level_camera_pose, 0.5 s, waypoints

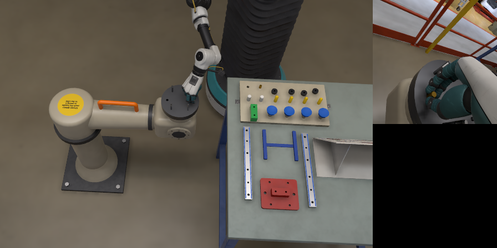R 71 1649 1021, -1 100 -6, -53 -6 -85, 3, tips 15 39 124, 24 57 125, 6 56 125, -10 43 56, -22 42 51. Base. Camera 2524, 2 88 47, 100 -2 0
R518912505499600494447494415003t500500500i500500500m500500500r500500500l500500500 B500500500

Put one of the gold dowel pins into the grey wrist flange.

R518912505498600495447495415013t500493500i500506500m500507501r500499500l501500500
